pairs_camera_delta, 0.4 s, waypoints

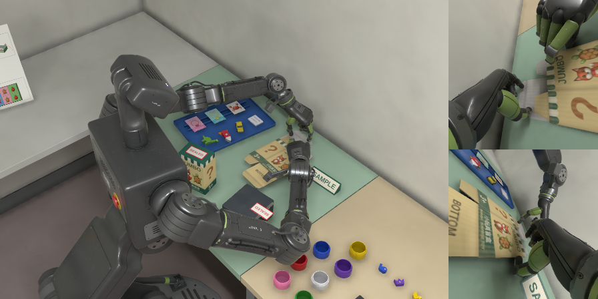R 251 35 1948, 28 29 92, -15 -93 34, 33, tips 18 13 109, 16 79 108, 6 44 74, -10 40 66, -22 39 59. L 269 -49 2044, 3 72 70, -91 -27 32, 32, tips 11 -16 124, 15 -82 126, 6 -44 74, -10 -40 66, -21 -39 59. Base. Camera 1396, -2 -72 -69

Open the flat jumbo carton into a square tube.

R: position x=-5 y=-16 z=-4 rotation rx=+3.3 ry=-0.5 rz=-0.7 grip=-5 thumb thumb_x=-1 thumb_y=+4 thumb_z=-1 index index_x=+0 index_y=+0 index_z=+0 middle middle_x=+0 middle_y=+0 middle_z=+0 ring ring_x=-1 ring_y=+0 ring_z=+0 little little_x=+0 little_y=+0 little_z=+0 | L: position x=-2 y=+13 z=+10 rotation rx=-0.5 ry=-0.2 rz=+0.3 grip=-4 thumb thumb_x=+5 thumb_y=-5 thumb_z=+0 index index_x=+0 index_y=+3 index_z=+0 middle middle_x=+0 middle_y=+0 middle_z=-1 ring ring_x=+0 ring_y=+0 ring_z=+0 little little_x=+0 little_y=+0 little_z=+0 | base forward=+0 left=+0 turn_left=+0.0
